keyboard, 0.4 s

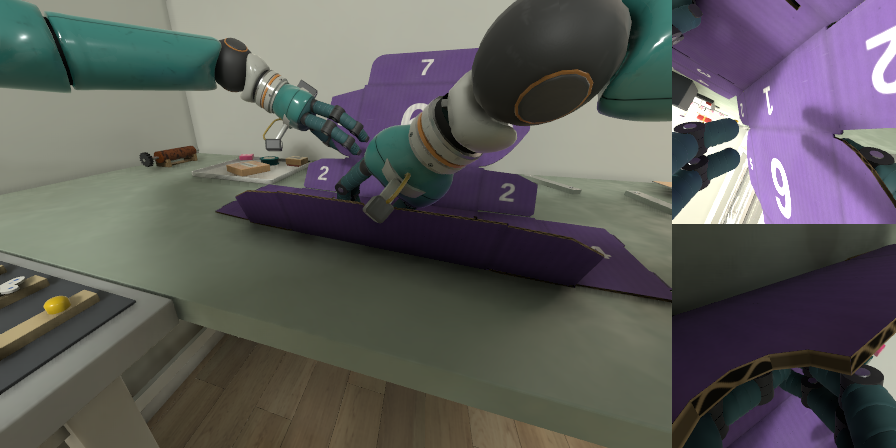R 28 132 329, -41 66 63, -75 -63 18, 0, tips 0 -4 144, 12 3 146, -12 2 147. L 33 67 446, 84 52 -13, -6 33 94, 64, tips 0 42 139, 12 -39 140, -12 -39 140. Base. Head 13 25. Camera 953, 0 42 91, 100 0 0

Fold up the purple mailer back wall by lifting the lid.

R> d1 L> a22 f3 s36 i10 e11 l3 x14 thumb 0 -1 1
